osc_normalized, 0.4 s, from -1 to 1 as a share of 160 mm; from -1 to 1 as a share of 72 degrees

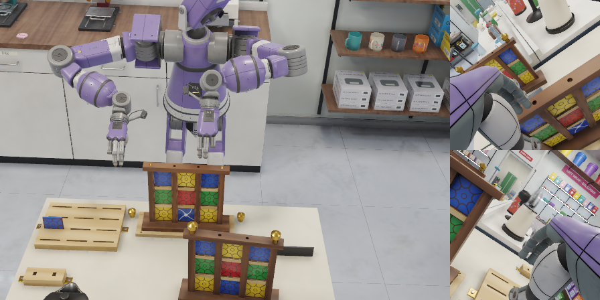R 457 -238 201, 50 0 -87, 87 0 50, 44, tips 15 18 124, 24 76 125, 6 77 126, -10 40 66. L 511 49 304, 0 0 -100, -100 0 0, 44, tips 15 -17 125, 24 -76 125, 6 -76 126, -10 -40 66. Base. Camera 2001 85 1367, -81 2 -58, -1 100 5

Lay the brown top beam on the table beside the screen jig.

[-0.002, 0.000, 0.001, 0.000, 0.000, 0.000, 0.09, 0.000, 0.000, 0.000, 0.000, 0.000, 0.000, 0.000, 0.000, 0.000, 0.000, 0.000, 0.000, 0.252, -0.278, -0.085, 0.002, -0.003, 0.001, 0.08, 0.000, 0.000, 0.000, 0.000, 0.000, 0.000, 0.000, 0.000, 0.000, 0.000, 0.000, 0.000, 0.000, 0.000, 0.000]
